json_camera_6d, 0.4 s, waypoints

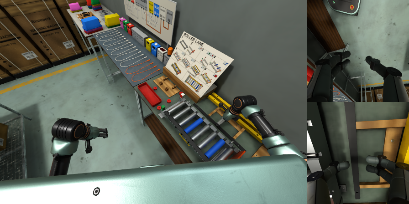R 449 134 750, -1 56 83, 82 -47 32, 34, tips 0 -27 130, 12 25 130, -12 25 130. L -292 182 603, -2 37 93, -97 21 -10, 36, tips 0 27 145, 12 -26 146, -12 -26 147. Base. Camera 731, 0 -56 -83
{"right": {"position": [0.449, 0.134, 0.750], "rotation": [-0.569, -0.683, 0.458, 0.822, -0.469, 0.322], "gripper": 0.034, "thumb": [0.000, -0.027, 0.130], "index": [0.012, 0.025, 0.130], "middle": [-0.012, 0.025, 0.130]}, "left": {"position": [-0.292, 0.182, 0.603], "rotation": [0.234, 0.903, -0.361, -0.972, 0.211, -0.105], "gripper": 0.036, "thumb": [0.000, 0.027, 0.145], "index": [0.012, -0.026, 0.146], "middle": [-0.012, -0.026, 0.147]}, "base": [0.000, 0.000, 0.000]}

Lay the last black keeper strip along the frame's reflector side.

{"right": {"position": [0.446, 0.141, 0.758], "rotation": [-0.569, -0.680, 0.463, 0.822, -0.470, 0.322], "gripper": 0.034, "thumb": [0.000, -0.026, 0.129], "index": [0.012, 0.025, 0.131], "middle": [-0.012, 0.025, 0.131]}, "left": {"position": [-0.291, 0.182, 0.602], "rotation": [0.226, 0.905, -0.361, -0.974, 0.204, -0.100], "gripper": 0.035, "thumb": [0.000, 0.027, 0.145], "index": [0.012, -0.026, 0.146], "middle": [-0.012, -0.026, 0.147]}, "base": [-0.001, 0.000, 0.000]}
